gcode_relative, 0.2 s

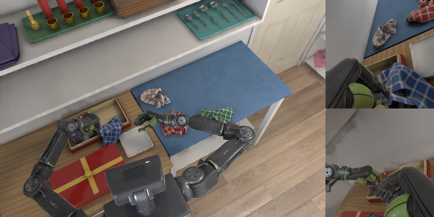R 430 -126 1048, -9 97 -24, 100 10 0, 30, tips 15 25 125, 21 69 125, 4 70 125, -12 70 122, -28 72 109. L 585 64 935, 6 -11 -99, -41 90 -13, 0, tips 14 -44 125, 23 -48 125, 3 -50 127, -13 -47 122, -28 -48 109. Base. Camera -220 8 2206, 50 -21 -84, -43 -90 -4

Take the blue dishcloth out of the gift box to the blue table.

T1 G91 G1 X-0.2 Y0.3 Z0.1 A0.0 B0.0 C0.0 S30.0
T2 G91 G1 X-5.5 Y-4.2 Z23.7 A-2.3 B-1.1 C6.1 S0.2
T2 M100 (index) 0.0 -1.0 -0.1
